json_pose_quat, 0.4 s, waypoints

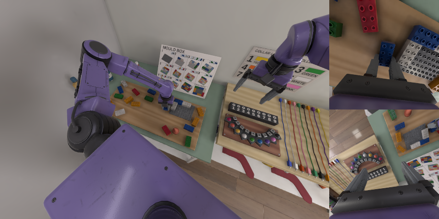R 538 -56 354, 0 0 -100, 0 100 0, 94. L 434 288 37, 0 0 -100, 44 -90 0, 31. Base. Head 38 59. Camera 104 42 703, 40 31 -86, 61 -79 0
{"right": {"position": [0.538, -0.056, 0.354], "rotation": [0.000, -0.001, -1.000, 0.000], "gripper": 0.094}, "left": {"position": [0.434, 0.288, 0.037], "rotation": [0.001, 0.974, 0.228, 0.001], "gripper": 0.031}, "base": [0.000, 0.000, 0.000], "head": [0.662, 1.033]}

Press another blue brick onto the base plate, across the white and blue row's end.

{"right": {"position": [0.538, -0.056, 0.355]}, "left": {"position": [0.462, 0.244, 0.086], "rotation": [-0.002, 0.981, 0.195, 0.000], "gripper": 0.001}}
